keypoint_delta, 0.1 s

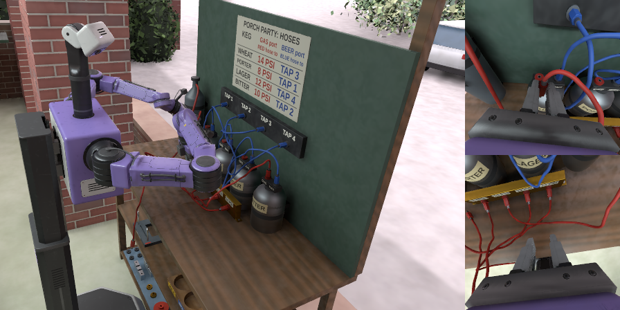R -98 751 1338, 16 98 9, 50 0 -87, 31. L -120 715 1765, 75 53 40, 43 7 -90, 18. Base. Camera 984, 4 45 89, 100 -8 0

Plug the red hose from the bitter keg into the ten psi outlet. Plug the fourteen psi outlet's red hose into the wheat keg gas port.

R501500500500500500500500500 L538502524507458532520463498 B500500500
